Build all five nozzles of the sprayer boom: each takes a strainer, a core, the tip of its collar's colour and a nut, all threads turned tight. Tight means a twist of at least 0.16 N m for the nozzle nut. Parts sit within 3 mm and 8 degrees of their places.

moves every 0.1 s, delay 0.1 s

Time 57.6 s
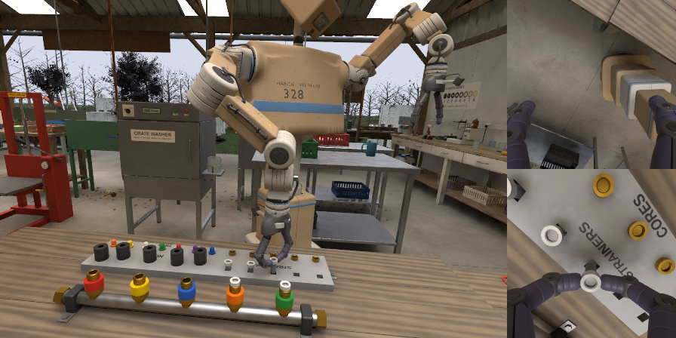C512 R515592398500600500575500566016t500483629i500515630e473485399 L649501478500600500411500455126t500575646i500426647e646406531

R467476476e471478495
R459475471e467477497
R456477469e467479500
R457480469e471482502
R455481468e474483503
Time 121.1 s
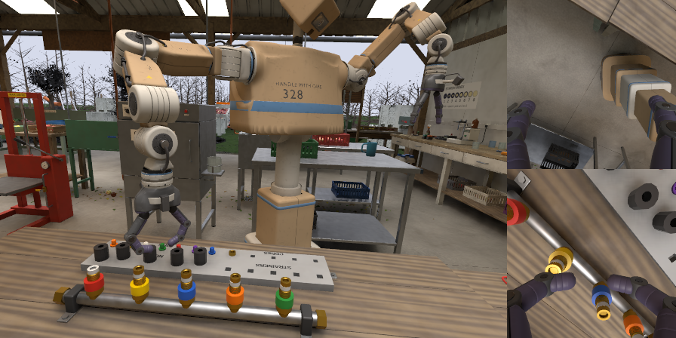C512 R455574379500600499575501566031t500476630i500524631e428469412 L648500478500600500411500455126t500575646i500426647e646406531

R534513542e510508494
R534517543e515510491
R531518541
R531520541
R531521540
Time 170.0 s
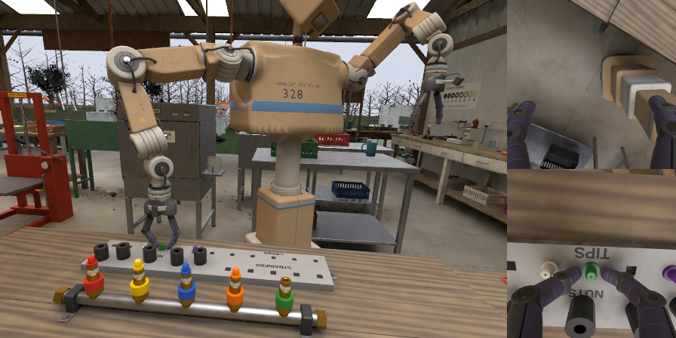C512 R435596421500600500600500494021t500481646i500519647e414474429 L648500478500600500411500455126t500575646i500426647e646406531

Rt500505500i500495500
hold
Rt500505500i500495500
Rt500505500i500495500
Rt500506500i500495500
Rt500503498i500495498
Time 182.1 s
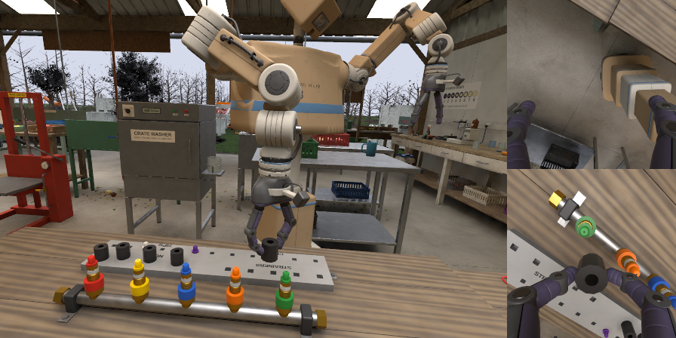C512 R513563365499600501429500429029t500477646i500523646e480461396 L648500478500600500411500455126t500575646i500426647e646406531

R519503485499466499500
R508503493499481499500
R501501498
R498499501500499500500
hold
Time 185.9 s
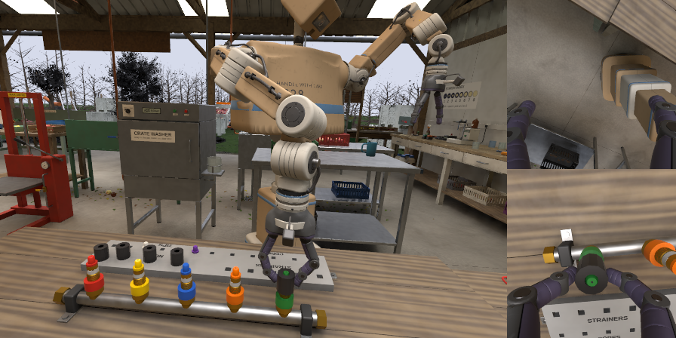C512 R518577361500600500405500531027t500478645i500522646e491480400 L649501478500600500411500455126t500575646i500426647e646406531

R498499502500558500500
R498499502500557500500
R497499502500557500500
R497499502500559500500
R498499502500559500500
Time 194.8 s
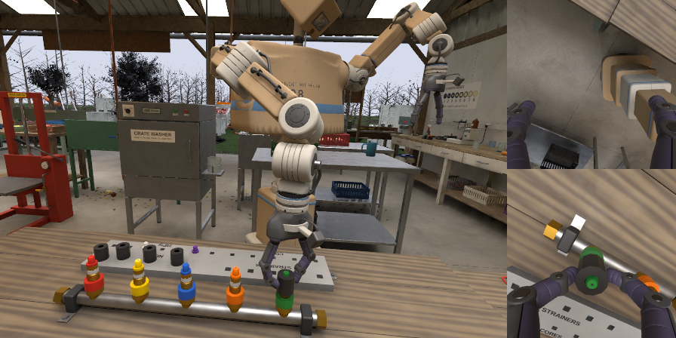C512 R518577361500600500405500469027t500478645i500522646e492477399 L649501478500600500411500455126t500575646i500426647e646406531

R498498501500557500500
R498498501499558500500
R498498501499557500500
R497498501500558500500
R497498501500558500500
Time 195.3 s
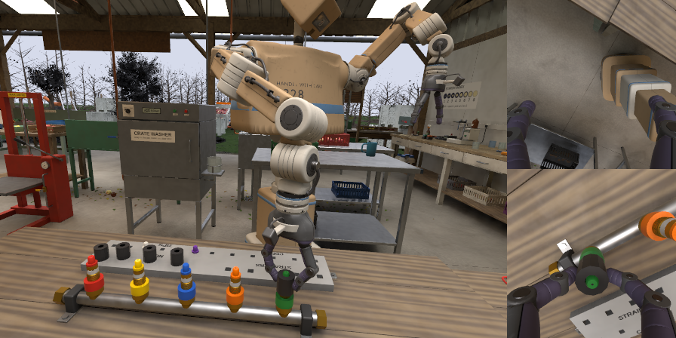C512 R519578361500600500425500567027t500478645i500522646e492481401 L649501478500600500411500455126t500575646i500426647e646406531

R497498502500559500500
R497498502500558500500
R497498501500558500500e516506508
R497498502500558500500
R497498503500558500500e509502504
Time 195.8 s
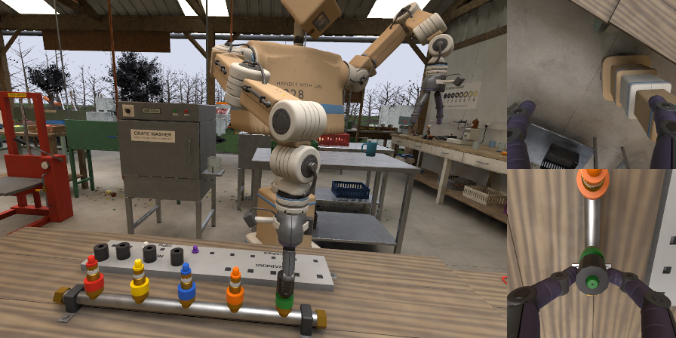C512 R518578360500600500520500598027t500479645i500523646e495485403 L649501478500600500411500455126t500575646i500426647e646406531

R498498503500557500500e501501501
R498498503500558500500e498502500
R498498503500558500500e497502499
R498498504500558500500
R499498503500557500500
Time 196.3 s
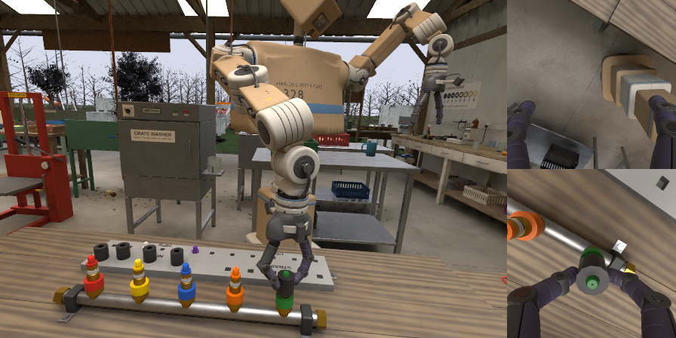C512 R518578360500600500595500531027t500479645i500523646e496486403 L648501478500600500411500455126t500575646i500426647e646406531

R499498503499558500500e494504500
R499498503499557500500
R499498503499558500500
R499498503500558500500
R499498502500558499500
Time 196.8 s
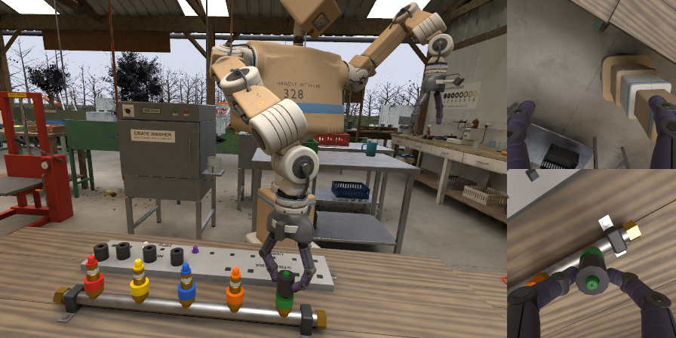C512 R518578361499600500568500427027t500479645i500522646e493488403 L648500478500600500411500455126t500575646i500426647e646406531

R499499502500558499500
R499499502500558500500
R499498502500558500500
R499498501499551500500
R499498501499541500500
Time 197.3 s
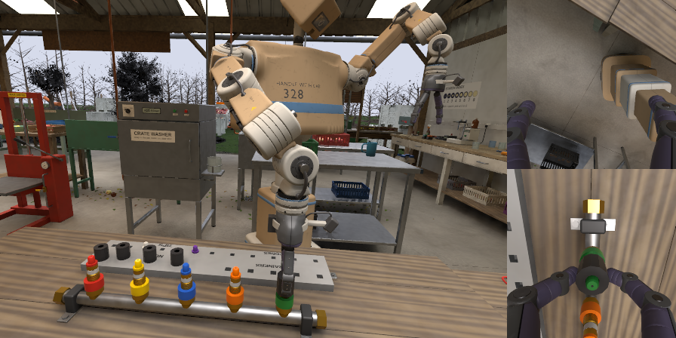C512 R518578361500600500482500402027t500479645i500522646e491489403 L649501478500600500411500455126t500575646i500426647e646406531

R499498501500524500500
R498498501500509500500
hold
hold
Rt500522491i500466484
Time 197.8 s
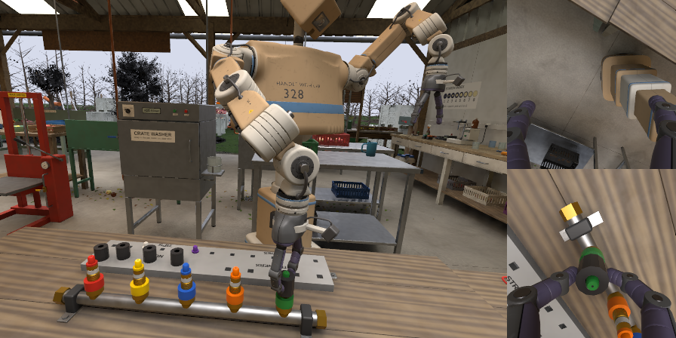C512 R518578361499600500446500416027t500479645i500522646e490490403 L649501478500600500411500455126t500575646i500426647e646406531

Rt500508498i500488497
Rt500499500i500501500
Rt500497500i500503500
Rt500496500i500505500
R499499502t500495500i500506500
Rt500495500
Rt500497500
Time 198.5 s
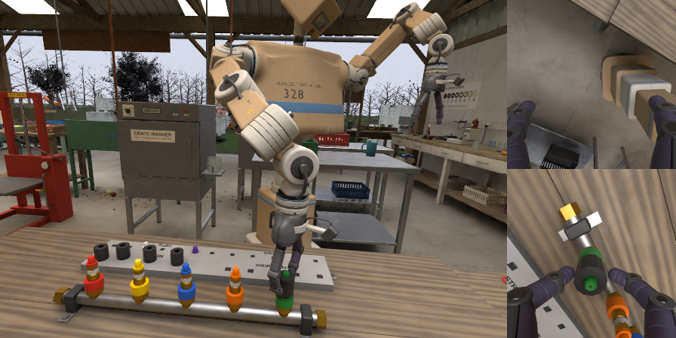C512 R518578360499600500446500416040t500471646i500528646e490490403 L649501478500600500411500455126t500575646i500426647e646406531

R498498503500498499500
R498498502500485500500
R499498502500469500500
R499498502500456500500
R498498503500448500500
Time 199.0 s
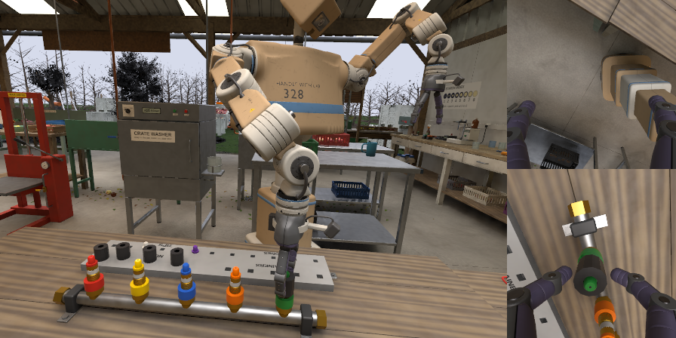C512 R518578360500600500473500404044t500470646i500530646e491489403 L649501478500600500411500455126t500575646i500426647e646406531

R498498503500442500500
R499498503500442499500
R499498502500441499500
R498497503500443500500
R498497503500442500500
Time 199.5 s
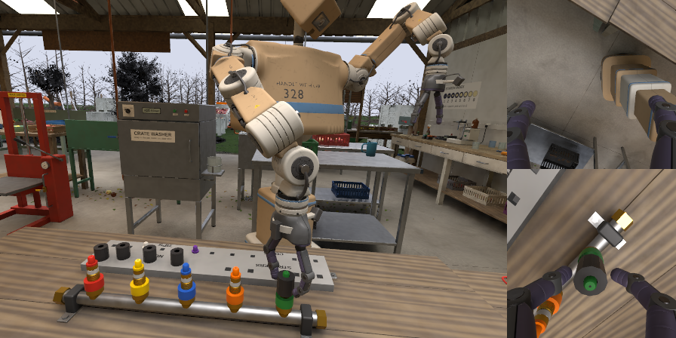C512 R518578360500600500568500427044t500470646i500530646e492488403 L649501478500600500411500455126t500575646i500426647e646406531

R498498503500441500500
R499498503500441500500e509495500
R499498503500442500500e513495503
R498498503500442500500e512495503
R498497503500444500500e510496503
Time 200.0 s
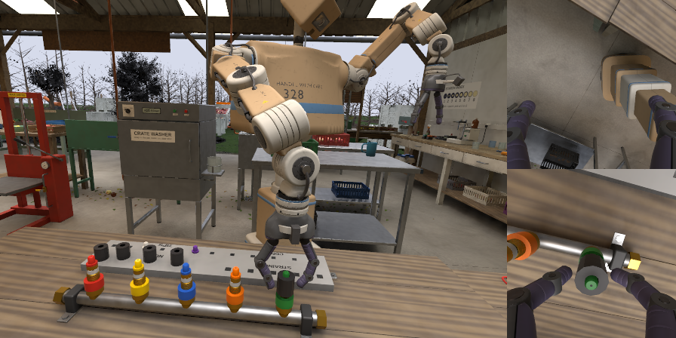C512 R518578360500600500597500522044t500470646i500530646e496486403 L649501478500600500411500455126t500575646i500426647e646406531

R498497504500444500500e505498502
R498498504500445499500e500500500
R498498503500446499500e496500498
R497498503500444500500e498501500
R497498504499442500500e502501500
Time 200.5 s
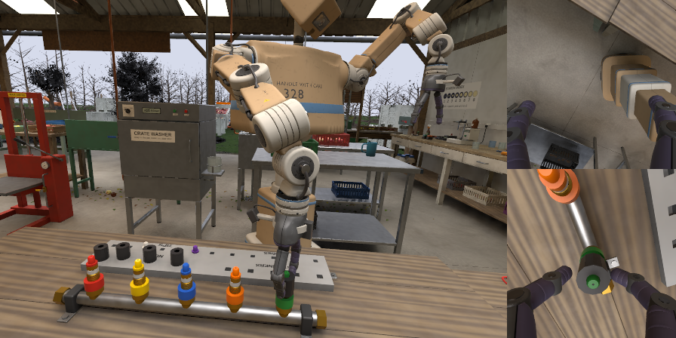C512 R518578360500600501534499594044t500470646i500530646e497485404 L649501478500600500411500455126t500575646i500426647e646406531

R498498503499442500500e492495495
R498498504500443500500
R494501509502437502500i500498500
R494500507501440501500
R497498502500444500500
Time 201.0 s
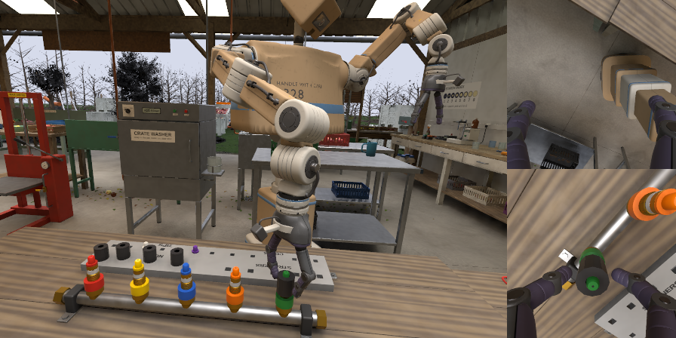C512 R518578360500600500435500576044t500470646i500531646e494483402 L649501478500600500411500455126t500575646i500426647e646406531

R498498502500442500500
R499498502500443500500
R499498502500443500500
R499498501500442499500
R499498501500442499500
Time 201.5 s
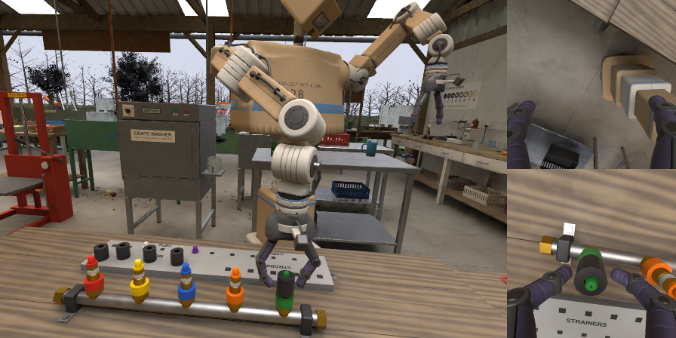C512 R518578361499600500401499483044t500470646i500530646e492478400 L649501478500600500411500455126t500575646i500426647e646406531

R498498501500443500500
R498498502500449500500
R499498502500458499500
R499498501500473499500
R499499501500489500500
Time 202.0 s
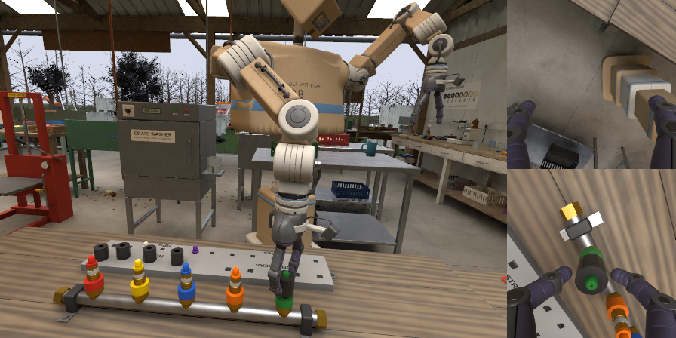C512 R518578361500600500452500412044t500470646i500530646e493473399 L649501478500600500411500455126t500575646i500426647e646406531

hold
Rt500503500i500497500
Rt500504500i500495500
Rt500504500
Rt500504500i500495500
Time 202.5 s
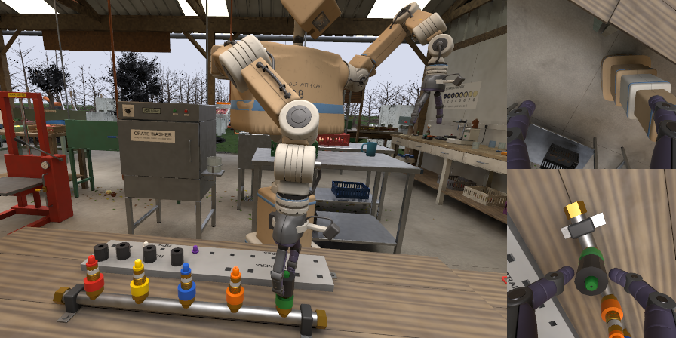C512 R518578361500600500456500410036t500473646i500526646e493473399 L649501478500600500411500455126t500575646i500426647e646406531

Rt500504500i500495500
Rt500504500i500495500
Rt500503499i500495498
Rt500515495i500478492
Rt500526489i500463482
Rt500530486i500458477
R499498502499501500500t500531485i500458476
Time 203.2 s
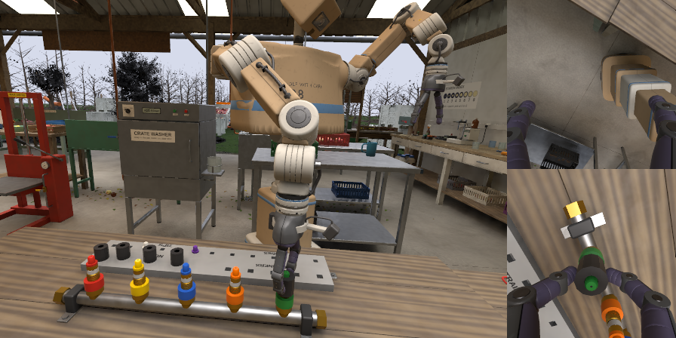C512 R518578361500600500456500410028t500477645i500522646e493473399 L649501478500600500411500455126t500575646i500426647e646406531

R499498501499512500500
R499498501500528500500t500530486
R498498501500543500500
R498498501500551500500
R498498501500557500500
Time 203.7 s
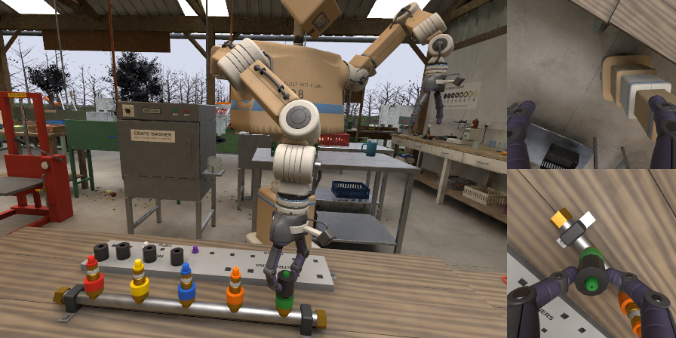C512 R518578361499600500421500439027t500478645i500522646e493475399 L649501478500600500411500455126t500575646i500426647e646406531

R498498501500558500500
R498498501499557500500
R498498501499557500500
R498498501500558500500
R498498501500558500500
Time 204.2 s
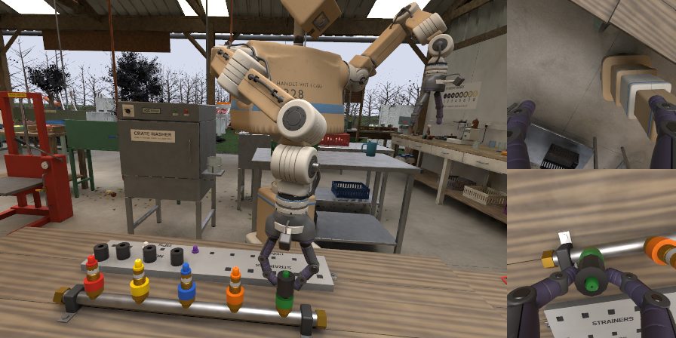C512 R518578361500600500411500546027t500478645i500522646e493481401 L649501478500600500411500455126t500575646i500426647e646406531

R498498501500559500500
R498498501500558500500
R498498501499557500500
R498498502499557500500
R497498502500557500500
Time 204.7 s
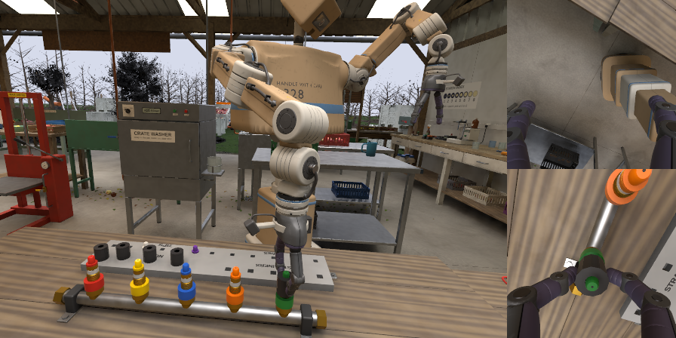C512 R518578361500600500485500599027t500478645i500522646e495484402 L649501478500600500411500455126t500575646i500426647e646406531

R497498502500558500500e510503504
R498498502500558500500
R498498502500558500500e508501503
R498498503500558500500e506501503
R498498502499558500500e505501501
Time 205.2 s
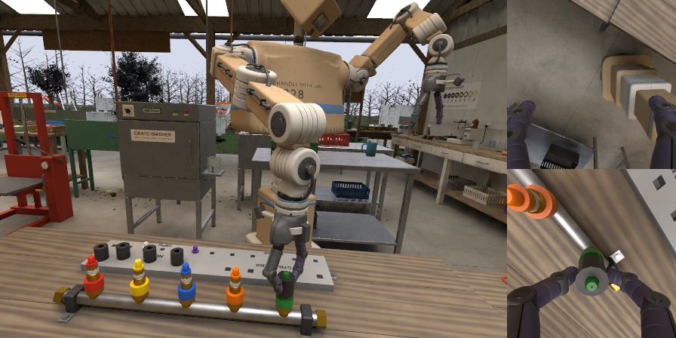C512 R518579360500600500578500563027t500478645i500522646e498485404 L649501479500600500411500455126t500575646i500426647e646406531

R498498502499557500500e503500501
R498498503500556500500e496501499
R498498503500555500500e486505497
R498498502500556500500e483507496
R498498502500557499500
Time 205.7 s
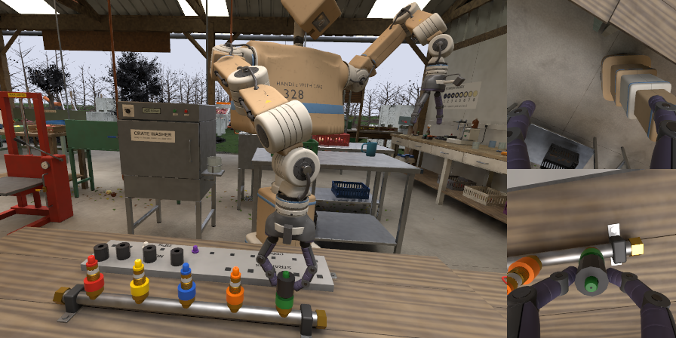C512 R518579360500600500594500466027t500478645i500522646e496486404 L649501478500600500411500455126t500575646i500426647e646406531

R498498502499558499500
R499498502499557500500
R499498502500559500500
R499498502500559500500
R498498502500558500500
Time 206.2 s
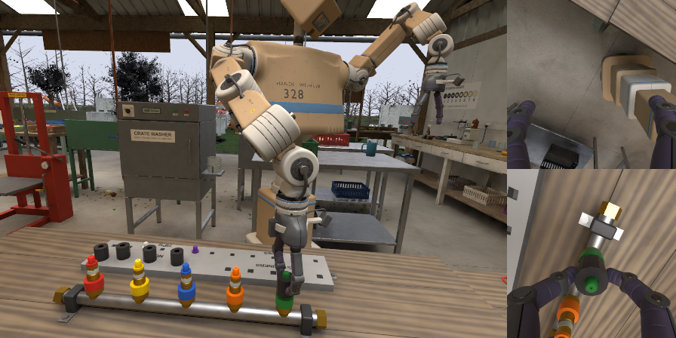C512 R518579361500600500518500402027t500478645i500522646e491490403 L649501478500600500411500455126t500575646i500426647e646406531

R498498502500552500500
R498498501500545500500e501499500
R499498501499530500500
R499498501499513500500
hold
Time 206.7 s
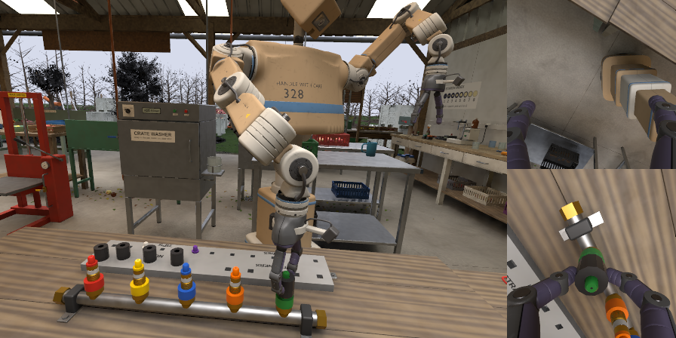C512 R518579361499600500447500415027t500478645i500521646e490491404 L649501478500600500411500455126t500575646i500426647e646406531

hold
Rt500520492i500471487
Rt500505499i500492498
Rt500499500i500501500
Rt500497500i500503500
Rt500495500i500507500
Rt500494500i500507500
hold
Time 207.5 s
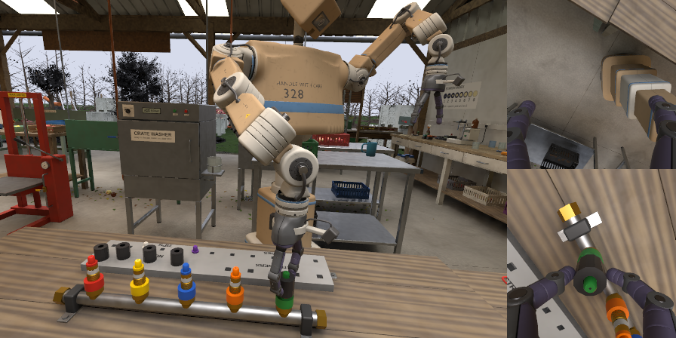C512 R518579360499600500446500416037t500472646i500526646e490491404 L649501478500600500411500455126t500575646i500426647e646406531

Rt500498500
hold
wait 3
R499498504
hold
hold
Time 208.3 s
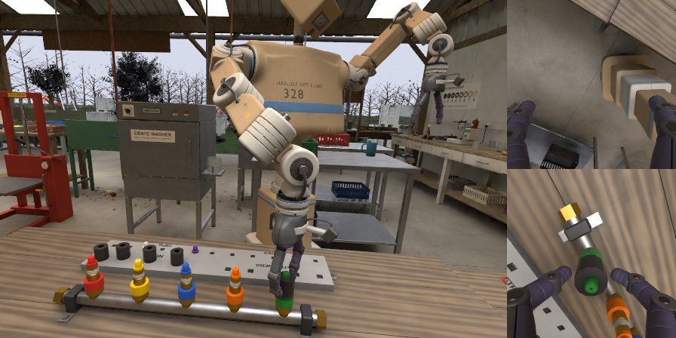C512 R518579361499600500446500416044t500469646i500530646e490491404 L649501478500600500411500455126t500575646i500426647e646406531

hold
R492493506500490499500
R485490511500479499500
R480492514500476500500
R482495512500479500500e479501497
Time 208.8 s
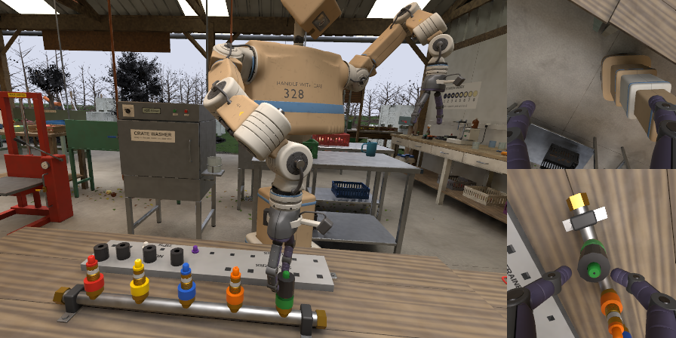C512 R514576364500600499467499406044t500469646i500530646e481495404 L649501478500600500411500455126t500575646i500426647e646406531

R483496511501480500500e479492494
R483497512501480500500e479491494
R483498513501479500500e478493497
R474498517501468500500e467491498
R463499523501455500500e454484498
